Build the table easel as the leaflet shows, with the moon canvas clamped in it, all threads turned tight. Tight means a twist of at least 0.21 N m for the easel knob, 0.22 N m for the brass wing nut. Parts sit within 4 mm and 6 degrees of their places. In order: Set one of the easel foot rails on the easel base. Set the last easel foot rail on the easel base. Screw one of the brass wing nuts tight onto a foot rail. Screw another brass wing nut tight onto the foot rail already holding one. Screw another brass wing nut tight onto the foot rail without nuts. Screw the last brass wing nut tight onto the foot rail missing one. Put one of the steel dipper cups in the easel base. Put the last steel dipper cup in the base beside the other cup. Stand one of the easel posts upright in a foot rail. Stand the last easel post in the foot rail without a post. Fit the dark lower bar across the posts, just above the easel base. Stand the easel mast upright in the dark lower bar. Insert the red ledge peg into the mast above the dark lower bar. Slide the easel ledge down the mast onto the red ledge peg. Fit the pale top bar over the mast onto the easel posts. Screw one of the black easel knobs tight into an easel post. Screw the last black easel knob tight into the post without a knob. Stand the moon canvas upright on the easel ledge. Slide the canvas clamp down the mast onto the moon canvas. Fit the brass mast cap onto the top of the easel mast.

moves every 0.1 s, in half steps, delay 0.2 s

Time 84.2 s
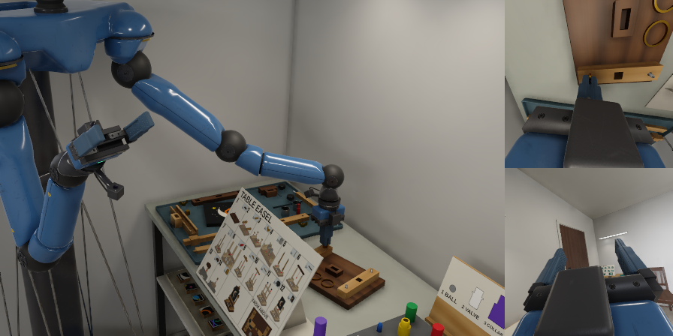C522 R452562463562441449436500423094e382663520 L569708613500600500407500462003e491630621

L500500500500610500500
L500500500500610500500
L500500500500610500500
L500498500500610500500
L500498500500610500500
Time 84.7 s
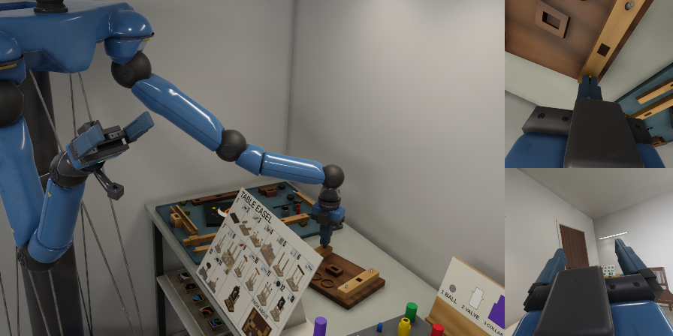C522 R452562463562441449436500423094e382663520 L569708613500600500415500553003e492630621

L500500500500602500500
L500498500499562502500
L500498500499522502500
hold
L500498500500500500500
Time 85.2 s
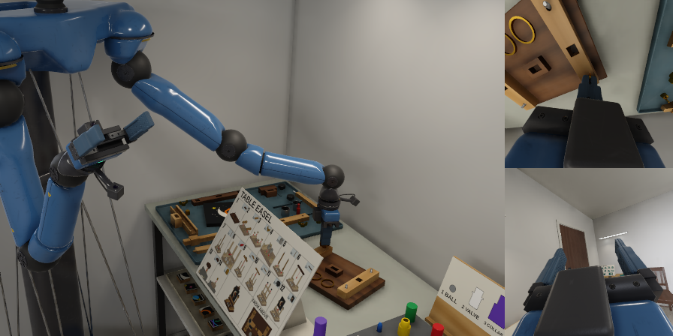C522 R452562463562441449436500423094e382663520 L569708613500600500489500599003e492630620

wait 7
L500498500500500500537
hold
hold
hold
hold
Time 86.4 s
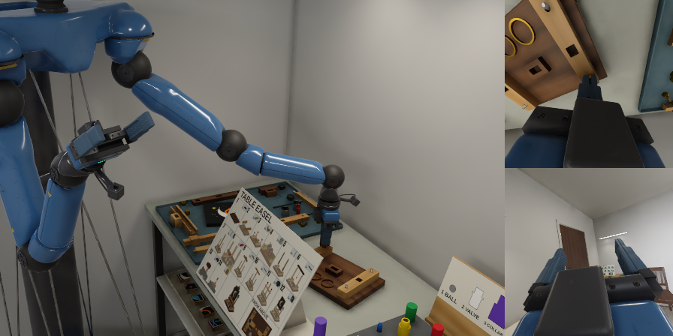C522 R452562463562441449436500423094e382663520 L569708613500600500490500599003e492630621

hold
hold
hold
L498498499500476500500
L498498499500436500500
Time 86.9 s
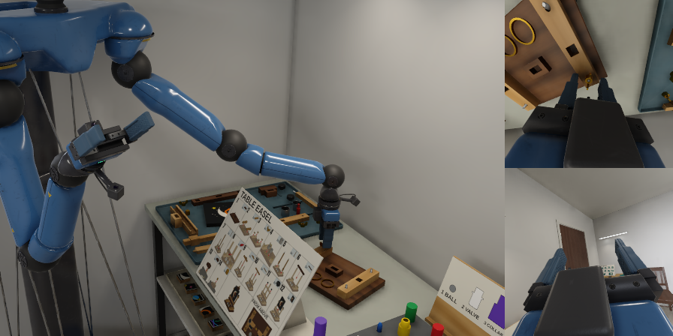C522 R452562463562441449436500423094e382663520 L569708613500600500490500599040e492630621

L500500500500408500500
L499500502500400500500
L500500500500398500500
L500500500500398500500
L500498500500398500500
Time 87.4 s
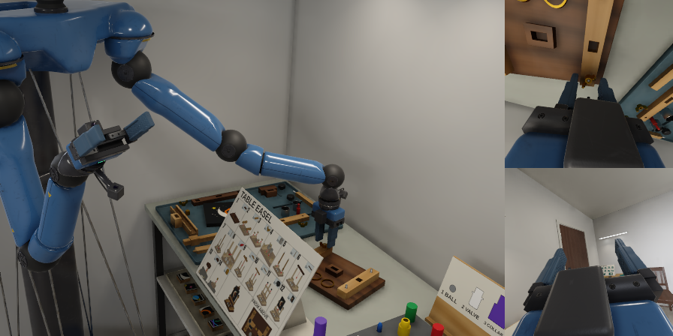C522 R452562463562441449436500423094e382663520 L569708613500600500427500569040e492630621

L500498500500398500500
L500500500500398500500
L498500499500398500500
L497500501502398501500
L499500502502400501500
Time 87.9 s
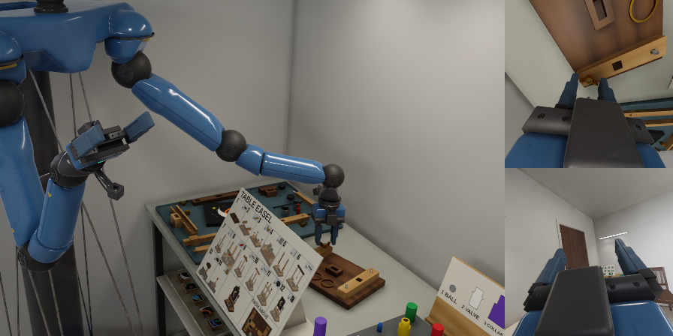C522 R452562463562441449436500423094e382663520 L569708613500600499401500488040e491630621

L500498500500400500500
L500500500500398500500
L500500500500420500500
L500498500500462500500
hold
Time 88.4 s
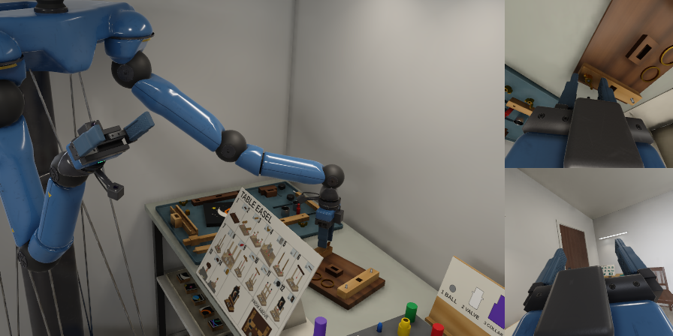C522 R452562463562441449436500423094e382663520 L569708613500600500461500408040e491630621

hold
L500500500500502500460
hold
hold
hold
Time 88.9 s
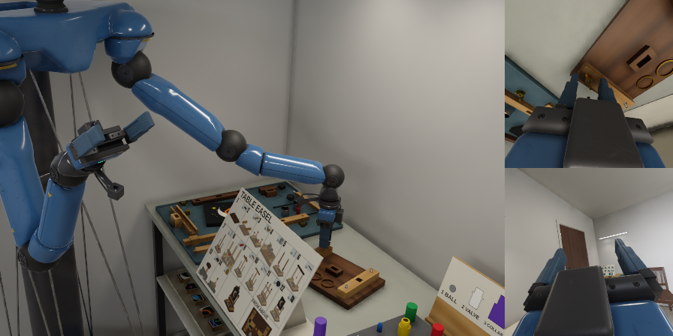C522 R452562463562441449436500423094e382663520 L569708613500600500469500405039e491630621

hold
hold
L500498500500506500500
L500498500500542500500
L500500500500580500500
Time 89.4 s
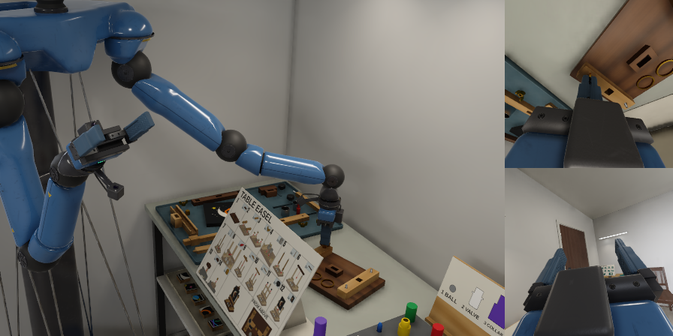C522 R452562463562441449436500423094e382663520 L569708613500600500468500405003e492630621

L500500500500596500500
L500500500500600500500
L500500500500600500500
L500500500498600499500
L500500500498600499500
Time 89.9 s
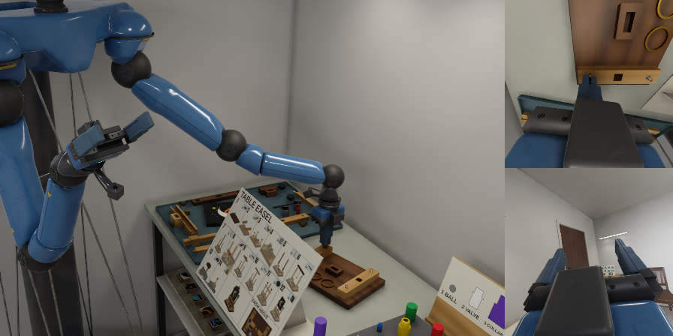C522 R452562463562441449436500423094e382663520 L569708613500600500415500447003e492630621

L500500500500602500500
L500500500500602500500
L500500500500600500500
L500500500500600500500
L500500500500594500500
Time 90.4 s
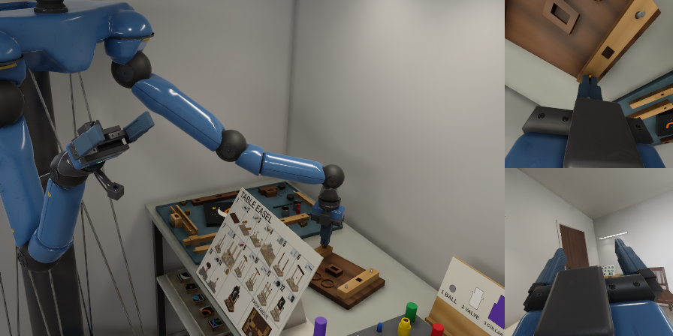C522 R452562463562441449436500423094e382663520 L569708613500600500412500548003e492630621

L500500500500560500500
hold
L500500500500500500500
hold
hold
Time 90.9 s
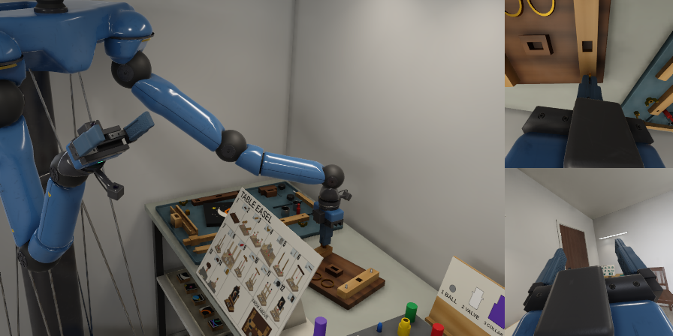C522 R452562463562441449436500423094e382663520 L569708613500600500447500585003e491630621

L500500500500500500500
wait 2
L500500500500506500500
L500500500500514500500
L500500500500514500500
L500500500500510500500
hold
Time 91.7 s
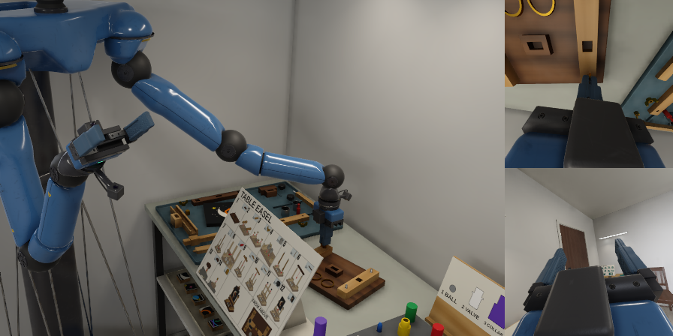C522 R452562463562441449436500423094e382663520 L569708613500600500448500585003e491630620

hold
hold
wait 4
L500502500
hold
hold
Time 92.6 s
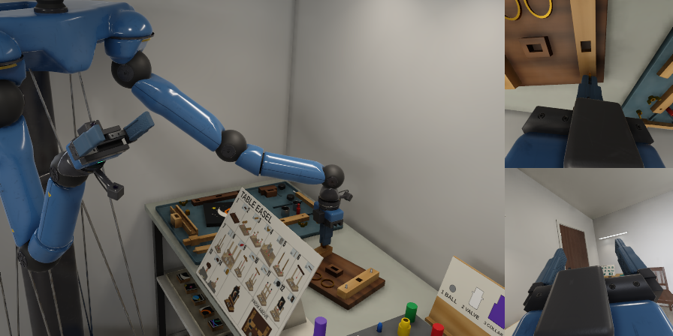C522 R452562463562441449436500423094e382663520 L569708613500600500451500587004e491630620

L500502500500504500537
hold
hold
hold
hold
hold
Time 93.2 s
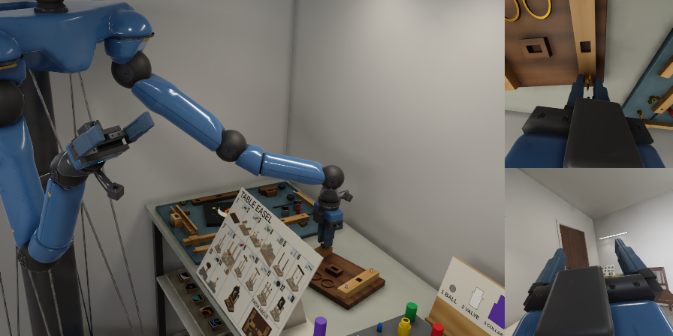C522 R452562463562441449436500423094e382663520 L569709613500600500452500588029e492630620

hold
L500492500
L500482500
L498472504500496500500
L497466507500492500500
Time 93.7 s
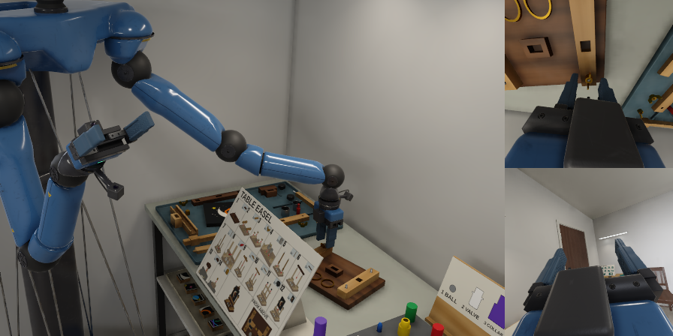C522 R452562463562441449436500423094e382663520 L569708613500600500453500588040e491630620

L494476519500476500500
L490492533500454500500
L487504549500432500500
L486508562500416500500
L484512567500410500500
